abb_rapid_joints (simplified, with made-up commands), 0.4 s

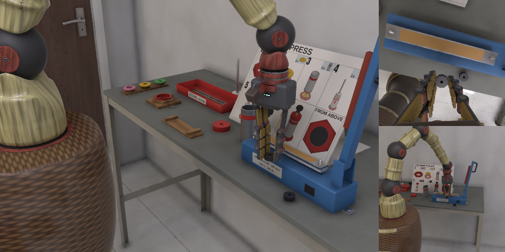R joints 27 18 33 92 0 36 -47, 528 -252 920, 1 -1 -100, 35 -94 1, 25. Torso joints 252. Base. Camera -62 -942 1385, 43 81 -40, 87 -49 -3
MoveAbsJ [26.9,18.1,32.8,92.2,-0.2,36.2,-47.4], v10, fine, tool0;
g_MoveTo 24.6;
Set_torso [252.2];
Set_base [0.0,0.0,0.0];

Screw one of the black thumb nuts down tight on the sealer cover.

MoveAbsJ [24.4,15.5,30.9,92.6,-0.1,40.5,-62.2], v150, fine, tool0;
g_MoveTo 15.0;
Set_base [0.1,0.0,0.0];
